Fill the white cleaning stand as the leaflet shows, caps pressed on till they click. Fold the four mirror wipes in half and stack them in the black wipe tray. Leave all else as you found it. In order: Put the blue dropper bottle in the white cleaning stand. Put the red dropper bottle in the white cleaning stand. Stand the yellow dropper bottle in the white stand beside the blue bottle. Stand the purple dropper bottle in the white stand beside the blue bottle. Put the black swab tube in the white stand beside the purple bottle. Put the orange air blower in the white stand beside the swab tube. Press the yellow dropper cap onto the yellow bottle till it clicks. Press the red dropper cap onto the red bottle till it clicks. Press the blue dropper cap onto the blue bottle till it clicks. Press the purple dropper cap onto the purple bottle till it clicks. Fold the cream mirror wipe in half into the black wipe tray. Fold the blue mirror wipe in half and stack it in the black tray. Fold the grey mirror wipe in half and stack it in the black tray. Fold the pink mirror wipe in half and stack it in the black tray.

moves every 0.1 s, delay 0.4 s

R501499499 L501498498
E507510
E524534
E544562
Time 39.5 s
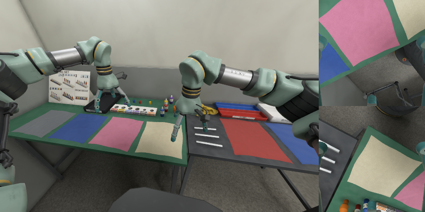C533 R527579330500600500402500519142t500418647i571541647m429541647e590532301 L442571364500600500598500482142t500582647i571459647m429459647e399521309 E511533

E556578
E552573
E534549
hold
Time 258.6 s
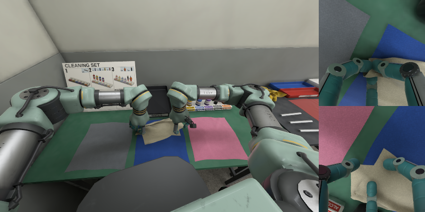C544 R526622336513599504401514494057t500463646i531518647m469518647e588567331 L472625332486599501543506590000t500508643i505496642m492495642e418553301 E483543

R499498501499499500500 L500499499
R499497501
R499497501 L500499499
R499498501
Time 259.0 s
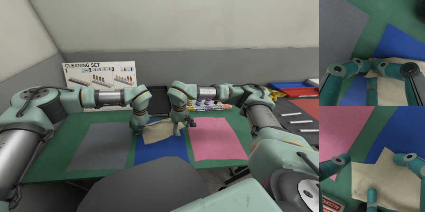C544 R527622337513599503401514494075t500454647i540523647m461523646e588566331 L472625332486599501543506590000t500508643i505496642m492495642e418553301 E483543

R500498501499500499500 L501499499
hold
R500498500
hold
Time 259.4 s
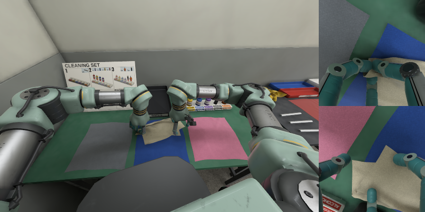C544 R526621337513599502401513493076t500454647i540523647m460523646e588566331 L472625332486599501543506590000t500508643i505496642m492495642e418553302 E483543

L499499498
hold
hold
hold
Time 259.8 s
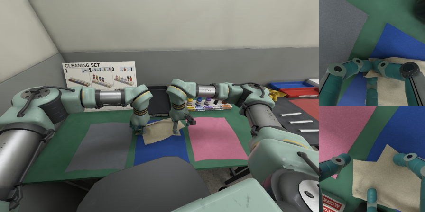C544 R527621338514599501401514493076t500454647i540523647m460523646e588566331 L472625332486599501543506590000t500508643i505496642m492495642e419553302 E483543

R499501499
R499504499501500500500
R499506499
R500505498
R500503498
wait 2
R499500499t500509500i493496500m507496500
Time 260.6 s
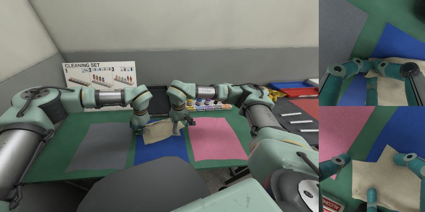C544 R526623338514599502401514493076t500454647i540523647m460523646e588567331 L472625332486599501543506590000t500508643i505496642m492495642e418553302 E483543

R498500499t500512500i490494500m510494500
Rt500512500i490494500m510494500
R498500499t500513500i490494500m510494500
R498500499t500512500i490494500m510494500
R497500499t500506500i490494500m510494500
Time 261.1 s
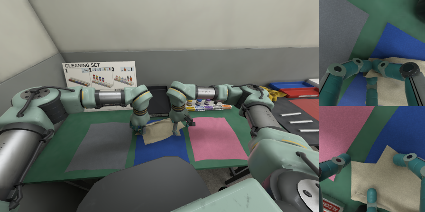C544 R526624338514599502401514493069t500459647i537521647m463521646e588567331 L472625332486599501543506590000t500508643i505496642m492495642e418553302 E483543

R497500498t500505500i495498500m504498500
Ri495498500m504498500
R498500498t500505498i495498498m505498498
R497500499t500501500i498500500m502499500
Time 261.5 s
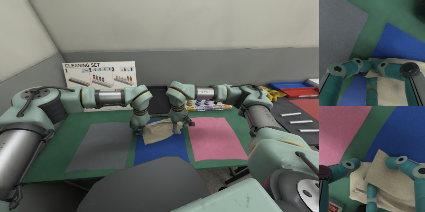C544 R526624338514599502401514493040t500475647i526514647m475514647e587567331 L472625332486599501543506590000t500508643i505496642m492495642e418553302 E483543

R497500499t500499500m501500500
R497499499i500501501m500500501
R497499499t500499500m500501501
R497499499i500501501
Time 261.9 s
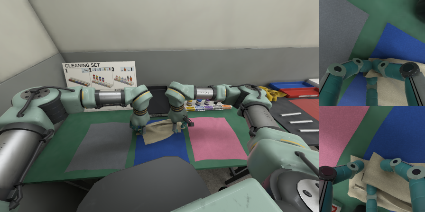C544 R525624338514599502401514493028t500479646i519511646m480511646e586568332 L472625332486599501543506590000t500508643i505496642m492495642e418553302 E483543

R497500499i500502501
R497500499m499502501
Ri501502502
Ri502503502m499503501
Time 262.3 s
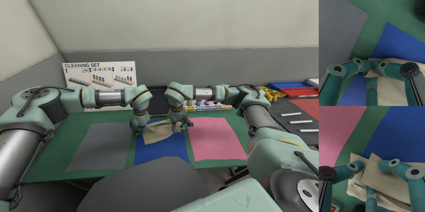C544 R524624338514599502401514493028t500477647i519510646m481510646e586568332 L472625332486599501543506590000t500508643i505496642m492495642e418553302 E483543

hold
Rm499503501
Ri502504501
Rt500504500i497500501m503500501
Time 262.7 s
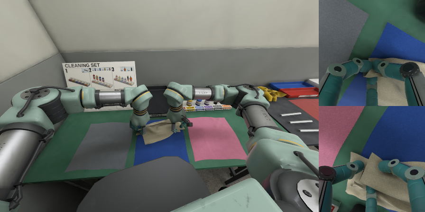C544 R524624338514599502401514493027t500477646i518509646m481510646e585568332 L472625332486599501543506590000t500508643i505496642m492495642e418553302 E483543

R498500499t500505500i496499500m504498500
R497501499t500505500i495499500m504498500
R496501499t500505500i495498500m505497500
R497501498t500505500i496499500m505498500
R497501498t500505500i496499500
R497501498t500505500i496499500m505499500
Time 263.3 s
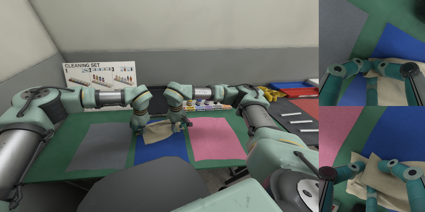C544 R523624338514599502401514493021t500481647i516508647m484509647e585568332 L472625332486599501543506590000t500508643i505496642m492495642e418553302 E483543

Rt500505500i496499500m505499500
Rt500505500i496499500
Rt500505500i496499500m505499500
Rt500506499i496499500m505499500
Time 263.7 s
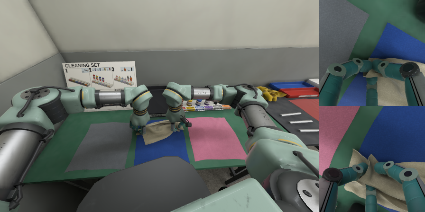C544 R522624338514599502401514493010t500487647i511505646m488505646e584568333 L472625332486599501543506590000t500508643i505496642m492495642e418553302 E483543

Rt500507499i499501500m505498500
Rt500508496i492496496m509496495
Rt500518489i479488486m521489485
Rt500527481i469482474m531483473
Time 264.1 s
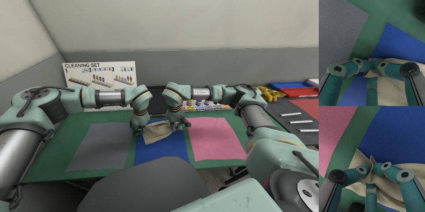C544 R522624338514599502401514493004t500491648i509504647m491504647e584568333 L472625332486599501543506590000t500508643i505496642m492495642e419553302 E483543

Rt500529480i467481472m533482471
hold
hold
hold
R499500500499498500500 L500498499500497500500
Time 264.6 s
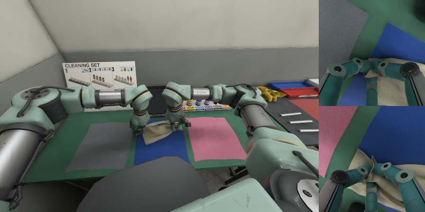C544 R522624337514599502401514493001t500493647i508505646m493503647e584568333 L472625332486599501543506590000t500508643i505496642m492495642e419553302 E483543

R499499500499496500500 L500496499500495500500
R500497500 L500494500
R500494500 L499492500
R500490499 L499490500
R499487499 L499487500
R499486499 L499485501500501500500
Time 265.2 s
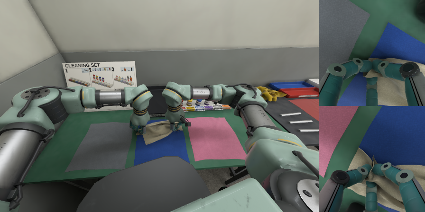C544 R522624338514599501401514490000t500493647i508505646m493503647e584568333 L473624332486599500540506592000t500508643i505497642m492495642e419552302 E483543

R500485500501501500500 L500485501
R500485500 L500486501
R500486500500501500500 L500486501499501500500
R499488500 L499488500
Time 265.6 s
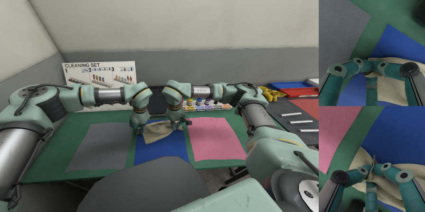C544 R522621338514599501402514489000t500493647i508505646m493503647e584565333 L473621332486599500539506592000t500508643i505497642m492495642e419550301 E483543

R499490499 L499490500
R499492499 L499492500
R500494499
R500496499 L500496499
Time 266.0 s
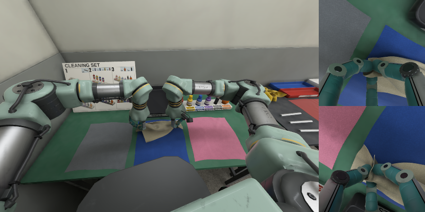C544 R522617338514599501401514490000t500493647i508505646m493503647e584563333 L473616333486599499540506591000t500508643i505497642m492495642e419546301 E483543

R500497499
hold
hold
hold
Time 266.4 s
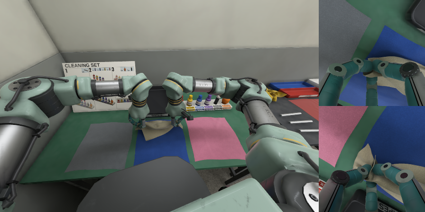C544 R522614338514599501401514490000t500493647i508505646m493503647e584561333 L473614333486599499541507591000t500508643i505497642m492495642e419545301 E483543

R499501499501500500500 L499500499
R499503500 L499502499
R499506501502501500500 L499504499
R499507502502501500500 L499506499
R499510502503501500500 L499507499500501499500
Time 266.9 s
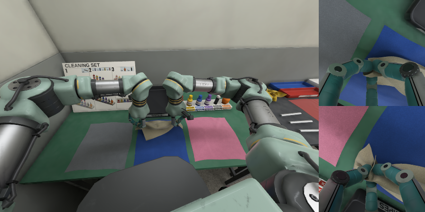C544 R522614338514599501401514490000t500493647i508505646m493503647e584561333 L473614333486599499541507591000t500508643i505497642m492495642e420545301 E483543

R499511501503500500500 L499508499
R499512502503500500500 L499509499
R499512502503501500500 L499509499500501500500
R499511502503501500500 L499508500
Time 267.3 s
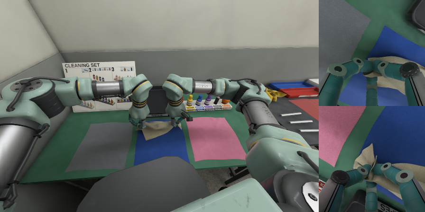C544 R522617339514599504401514492000t500493647i508505646m493503647e584563333 L473616334486599499541507591000t500508643i505497642m492495642e419547302 E483543

R499509501503501501500 L499506500
R499506501 L500504499
R499504501502500500500 L500503498
hold
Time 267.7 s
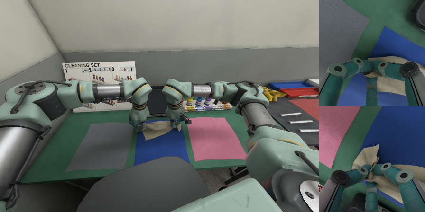C544 R522622340514599507401514493000t500493647i508505646m493503647e584566333 L472620334486599499542507591000t500508643i505497642m492495642e419549302 E483543

L499500499
hold
hold
hold
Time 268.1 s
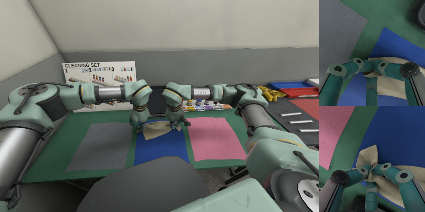C544 R522624341513599509401514493000t500493647i508505646m493503647e584567333 L472621334486599499542507591000t500508643i505497642m492495642e419550302 E483543

Rt500528481i468482473m532483472
R500499499t500518487i477487482m522488482
R500498499t500499496i497498495m503499495
Rt500485499i511506500m488508500
R499497498t500483500i513508501m486510501
Rt500485501i514509502m485510502
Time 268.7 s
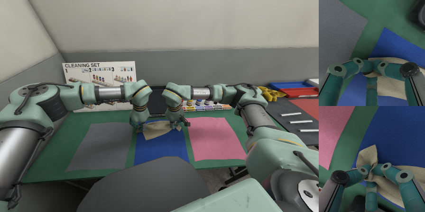C544 R522624341513599509401514493001t500493647i508505646m493503647e584567333 L472621334486599499542507591000t500508643i505497642m492495642e419550302 E483543

R499497498t500494500i507504501m493504501
Rt500499500i502501500m498501500
Rt500501500
hold
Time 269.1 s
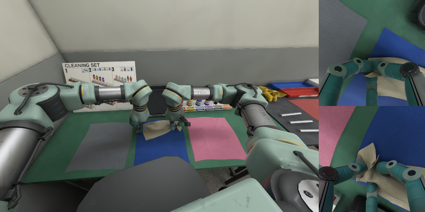C544 R522624341513599509401514493030t500476646i519511646m481511646e584567333 L472621334486599499542507591000t500508643i505497642m492495642e419550302 E483543

hold
R500497499t500491500i508505500m492505500
R501496498t500482500i515509500m485509500
R502495497499500500500t500480500i517510500m483510500
R503494495498500500500t500487500
R503493495
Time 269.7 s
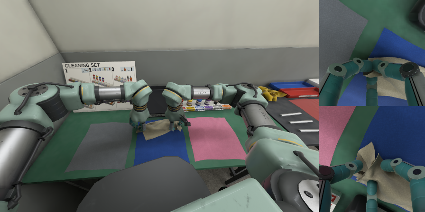C544 R522623341513599509401514493037t500474646i523513646m477513646e584567333 L472621334486599499542507591000t500508643i505497642m492495642e419550302 E483543

R504492495498500500500
R504492495498500500500
R504492494498500500500
R504493494498500500500
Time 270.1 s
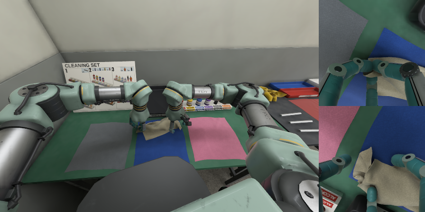C544 R523622340513599508401514493074t500455646i539522646m461522646e585566333 L472621334486599499542507591000t500508643i505497642m492495642e419550302 E483543

R504493494498500499500
R504492494498500499500
R504492494498500500500
R503493495498500500500
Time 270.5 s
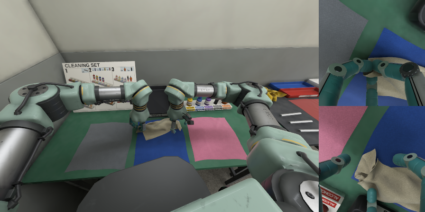C544 R524619338513599505401514493075t500454646i539523646m461523646e586565332 L472621334486599499542507591000t500508643i505497642m492495642e419550302 E483543

R503494496
R502494497
R501495497499500500500
hold
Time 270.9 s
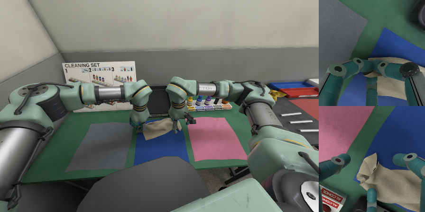C544 R526617337514599503401514493075t500454646i539523646m461523646e588563332 L472621334486599499542507591000t500508643i505497642m492495642e419550302 E483543

hold
R500499499
hold
hold
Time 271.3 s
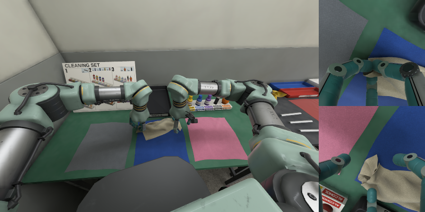C544 R526616336514599501401514492075t500454646i539523646m461523646e588563331 L472621334486599499542507591000t500508643i505497642m492495642e419550302 E483543

hold
R500499501502502500500
R501499503504504501500
R503498505506507501500
R504498507508510502500
R505499508510512502500
R505499509511514503500
